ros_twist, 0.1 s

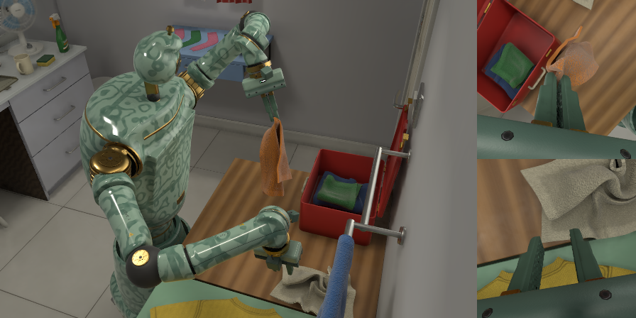R 588 -252 112, 9 24 -97, 100 -4 8, 30. L 478 38 383, 37 -20 -91, -89 -37 -28, 3. Base. Camera 752 -948 1026, -29 74 -61, 94 34 -4

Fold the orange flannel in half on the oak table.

right_twist: {linear: {x: 0.000, y: 0.000, z: 0.000}, angular: {x: 0.00, y: 0.00, z: 0.00}}
right_gripper: {position: 0.030}
left_twist: {linear: {x: -0.007, y: 0.009, z: 0.001}, angular: {x: 0.16, y: -0.07, z: -0.35}}
left_gripper: {position: 0.001}
cmd_vel: {linear: {x: 0.000, y: 0.000}, angular: {z: 0.00}}
